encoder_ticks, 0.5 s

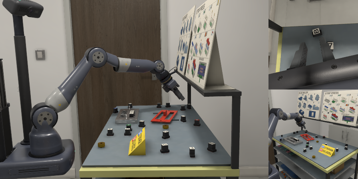R joints -17 50 46 -10 47 16, 763 184 74, 61 6 -79, 9 -100 0, 31. Torso joints 363. Base. Camera 351 -1225 342, 11 98 -15, 99 -11 -4
1857,2615,2574,1938,2581,2229,31,363,0,0,2048

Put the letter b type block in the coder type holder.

1865,2654,2537,1943,2577,2219,31,363,0,0,2048
